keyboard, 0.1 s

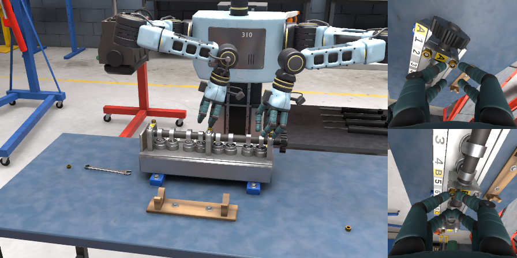R 33 527 1232, -29 96 0, 1 0 -100, 8, tips 18 -12 131, 19 13 131, -19 6 128, -19 -7 128. L 216 525 1146, -28 96 -9, 31 0 -95, 20, tips 19 18 131, 19 -18 131, -19 -19 131, -19 19 131. Base. Camera 1516, 0 41 91, 100 1 0

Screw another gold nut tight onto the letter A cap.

R> w1 e3 x8 L> d2 f1 s2 q9
